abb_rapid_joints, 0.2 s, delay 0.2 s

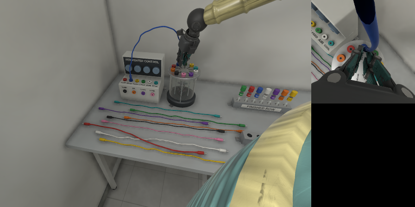R joints 128 36 41 103 -83 -47 54, 840 -210 237, 39 4 -92, 7 -100 -1, 12. Torso joints 662. Base. Camera 134 133 602, 73 -20 -66, -27 -96 -1
MoveAbsJ [127.9,36.5,41.0,102.7,-83.1,-46.9,54.3], vmax, fine, tool0;
g_MoveTo 12.2;
Set_torso [662.1];
Set_base [0.0,0.0,0.0];

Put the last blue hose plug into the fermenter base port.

MoveAbsJ [128.1,36.2,40.9,102.9,-83.1,-46.8,54.7], vmax, fine, tool0;
g_MoveTo 6.6;
